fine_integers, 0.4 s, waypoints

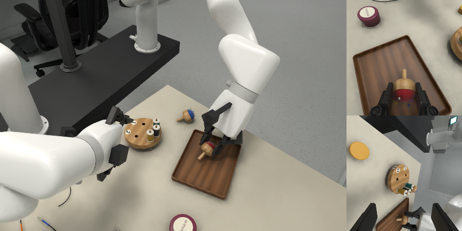R 447 -294 122, -16 80 -58, -12 56 82, 89. L 618 -119 49, -14 -55 -82, -97 26 -1, 39. Camera 759 -596 626, -35 62 -70, 84 54 5
44728,-29415,12242,2799,-26978,-13972,8900,61789,-11914,4861,15930,-20760,5067,3852

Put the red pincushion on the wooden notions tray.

44744,-29632,12606,2823,-26828,-14128,8900,61776,-11882,4085,15955,-20741,5065,2900
